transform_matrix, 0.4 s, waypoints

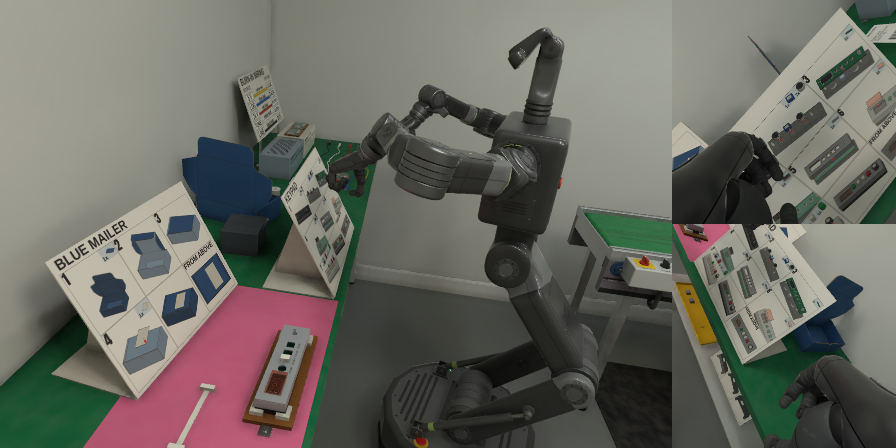R 400 -192 225, 0 0 -100, 64 76 0, 17, tips 15 24 124, 15 69 125, 7 44 74, -10 40 66, -22 39 59. L 404 249 232, 1 0 -100, -100 0 -1, 14, tips 17 -27 107, 17 -67 108, 6 -43 74, -10 -40 66, -21 -39 60. Base. Camera -50 1340 726, 36 -82 -44, -90 -43 8
right matrix: -0.765 0.644 -0.002 0.400 0.644 0.765 0.003 -0.192 0.004 0.001 -1.000 0.225; gripper: 0.017; thumb: 0.015 0.024 0.124; index: 0.015 0.069 0.125; middle: 0.007 0.044 0.074; ring: -0.010 0.040 0.066; little: -0.022 0.039 0.059
left matrix: 0.002 -1.000 0.008 0.404 -1.000 -0.002 0.003 0.249 -0.003 -0.008 -1.000 0.232; gripper: 0.014; thumb: 0.017 -0.027 0.107; index: 0.017 -0.067 0.108; middle: 0.006 -0.043 0.074; ring: -0.010 -0.040 0.066; little: -0.021 -0.039 0.060
base: 0.000 0.000 0.000

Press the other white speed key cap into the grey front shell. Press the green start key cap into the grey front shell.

right matrix: -0.764 0.645 -0.001 0.400 0.645 0.764 0.006 -0.192 0.005 0.004 -1.000 0.225; middle: 0.007 0.044 0.075; little: -0.021 0.039 0.059
left matrix: 0.002 -1.000 0.009 0.404 -1.000 -0.002 0.001 0.248 -0.001 -0.009 -1.000 0.232; thumb: 0.017 -0.026 0.107; index: 0.017 -0.068 0.108; ring: -0.010 -0.039 0.066; little: -0.021 -0.039 0.059
base: 0.004 -0.099 -0.054
